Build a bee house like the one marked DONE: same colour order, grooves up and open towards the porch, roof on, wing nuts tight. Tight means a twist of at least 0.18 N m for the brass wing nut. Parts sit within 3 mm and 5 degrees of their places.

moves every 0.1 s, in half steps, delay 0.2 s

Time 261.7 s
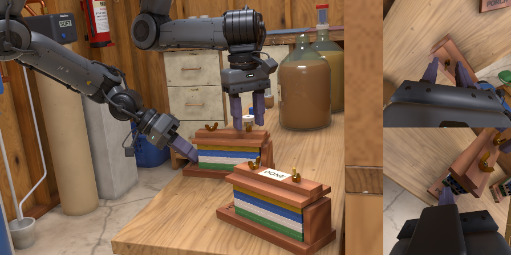C516 R495590500574566485532447422000e408502461 L525569485500600500408500460042e473515547

L500500502500384500500
L500500502500384500500
L500500500500384500500
L500500500500384498500
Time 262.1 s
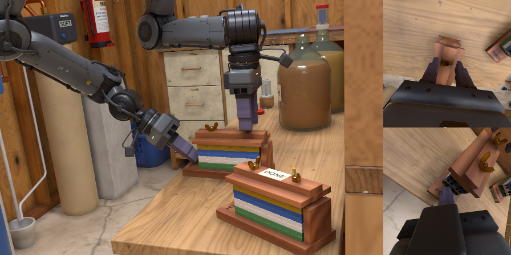C516 R495590500574566485532447422000e408502461 L525569485500600500463500407042e475515554

L500500500500382498500
L500500502500382500500
L499500502500384500500
L498500500500386500500
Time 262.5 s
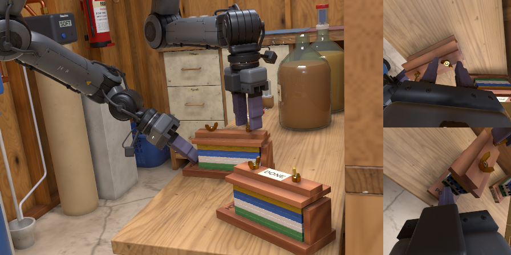C516 R495590500574566485532447422000e408502461 L525569485500600500560500420042e479515561

L500502500500384500500
L500500500500384500500
L500500502500384500500
L500500500500384500500
